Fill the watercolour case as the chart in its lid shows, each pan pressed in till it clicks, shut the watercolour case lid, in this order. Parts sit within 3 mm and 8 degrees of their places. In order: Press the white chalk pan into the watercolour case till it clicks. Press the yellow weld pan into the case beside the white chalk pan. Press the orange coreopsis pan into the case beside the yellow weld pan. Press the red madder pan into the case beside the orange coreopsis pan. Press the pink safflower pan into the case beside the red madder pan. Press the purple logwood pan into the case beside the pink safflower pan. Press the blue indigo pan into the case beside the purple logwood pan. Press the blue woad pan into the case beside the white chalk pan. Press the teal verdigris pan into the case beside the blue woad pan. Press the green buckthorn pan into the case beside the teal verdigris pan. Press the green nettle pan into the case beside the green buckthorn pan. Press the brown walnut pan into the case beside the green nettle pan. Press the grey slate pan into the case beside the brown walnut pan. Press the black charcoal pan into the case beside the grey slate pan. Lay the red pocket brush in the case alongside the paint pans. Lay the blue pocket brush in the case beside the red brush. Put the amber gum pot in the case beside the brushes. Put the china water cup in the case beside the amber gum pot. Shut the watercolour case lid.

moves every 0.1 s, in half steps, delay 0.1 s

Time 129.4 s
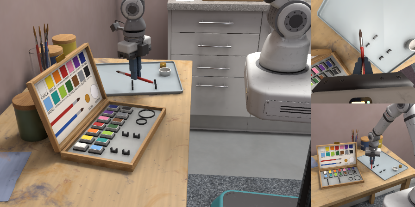C527 R481624530500600501566499575007e540494534

R498500371499566502500
R489502373497564501500
R483502372498564499500
R481500372500566500500
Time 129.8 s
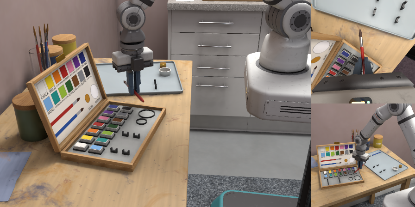C527 R480624503500600500593500536007e540495521

R481500372499566502500
R481500372499562502500
R479502374499560502500
R481508382499548502500
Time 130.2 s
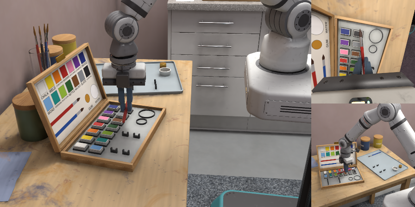C527 R476624475500600501600500490007e537501507

R485514396497530501500
R488522424498514499500
R493530458500506500500
R498528485
